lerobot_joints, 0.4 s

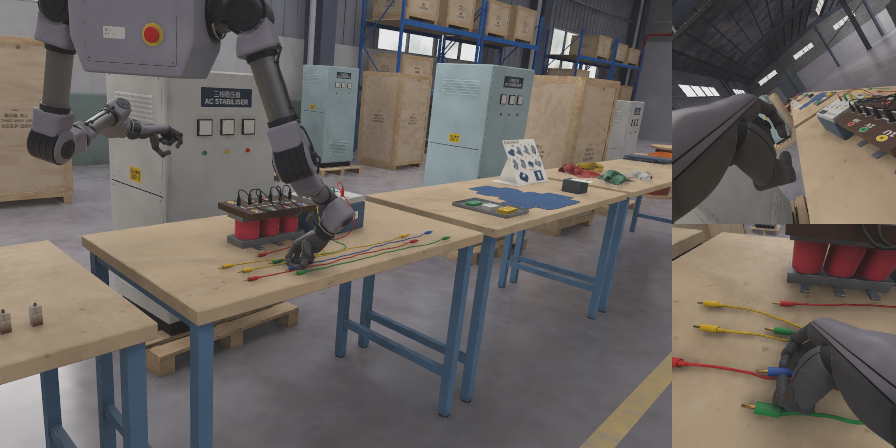R joints -8 21 74 62 -70 -50, 262 -311 -2, -44 24 -86, 74 64 -19, 3, tips 15 30 109, 21 53 109, 5 43 74, -11 40 65, -27 37 59. L joints -3 13 112 63 -51 -45, 512 171 285, 43 -43 -80, -61 51 -60, 10, tips 15 -29 108, 22 -64 109, 5 -44 75, -11 -40 66, -27 -37 59. Torso joints 710. Base. Camera -1229 -610 552, 96 12 -26, 14 -99 7
{"right_j1.pos": -7.7, "right_j2.pos": 21.3, "right_j3.pos": 73.8, "right_j4.pos": 61.8, "right_j5.pos": -70.1, "right_j6.pos": -49.8, "right_grip.pos": 3, "right_thumb_x.pos": 15.3, "right_thumb_y.pos": 30.1, "right_thumb_z.pos": 108.6, "right_index_x.pos": 21.4, "right_index_y.pos": 52.8, "right_index_z.pos": 109.1, "right_middle_x.pos": 5.0, "right_middle_y.pos": 43.3, "right_middle_z.pos": 74.0, "right_ring_x.pos": -11.3, "right_ring_y.pos": 39.9, "right_ring_z.pos": 65.4, "right_little_x.pos": -27.0, "right_little_y.pos": 37.4, "right_little_z.pos": 59.4, "left_j1.pos": -2.6, "left_j2.pos": 13.0, "left_j3.pos": 112.5, "left_j4.pos": 62.6, "left_j5.pos": -50.7, "left_j6.pos": -45.1, "left_grip.pos": 10, "left_thumb_x.pos": 15.2, "left_thumb_y.pos": -28.9, "left_thumb_z.pos": 108.0, "left_index_x.pos": 22.4, "left_index_y.pos": -63.8, "left_index_z.pos": 109.1, "left_middle_x.pos": 5.0, "left_middle_y.pos": -43.8, "left_middle_z.pos": 74.6, "left_ring_x.pos": -11.3, "left_ring_y.pos": -39.9, "left_ring_z.pos": 66.4, "left_little_x.pos": -27.0, "left_little_y.pos": -37.4, "left_little_z.pos": 59.3, "t1.pos": 710.5, "forward.pos": 0.0, "left.pos": 0.0, "turn_left.pos": 0.0}

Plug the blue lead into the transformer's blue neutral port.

{"right_j1.pos": -8.0, "right_j2.pos": 21.6, "right_j3.pos": 74.6, "right_j4.pos": 61.9, "right_j5.pos": -70.7, "right_j6.pos": -49.1, "right_grip.pos": 0, "right_thumb_x.pos": 17.3, "right_thumb_y.pos": 48.1, "right_thumb_z.pos": 101.6, "right_index_x.pos": 20.4, "right_index_y.pos": 40.8, "right_index_z.pos": 101.1, "right_middle_x.pos": 5.0, "right_middle_y.pos": 43.4, "right_middle_z.pos": 68.7, "right_ring_x.pos": -11.4, "right_ring_y.pos": 40.0, "right_ring_z.pos": 60.1, "right_little_x.pos": -27.1, "right_little_y.pos": 37.6, "right_little_z.pos": 55.4, "left_j1.pos": -2.6, "left_j2.pos": 12.9, "left_j3.pos": 112.5, "left_j4.pos": 62.5, "left_j5.pos": -50.7, "left_j6.pos": -45.0, "left_grip.pos": 11, "left_thumb_x.pos": 15.1, "left_thumb_y.pos": -29.0, "left_thumb_z.pos": 108.0, "left_index_x.pos": 22.7, "left_index_y.pos": -64.2, "left_index_z.pos": 109.2, "left_middle_x.pos": 5.0, "left_middle_y.pos": -43.7, "left_middle_z.pos": 74.9, "left_ring_x.pos": -11.3, "left_ring_y.pos": -40.2, "left_ring_z.pos": 66.8, "left_little_x.pos": -27.5, "left_little_y.pos": -37.3, "left_little_z.pos": 59.4, "t1.pos": 710.3, "forward.pos": 0.0, "left.pos": 0.0, "turn_left.pos": 0.0}
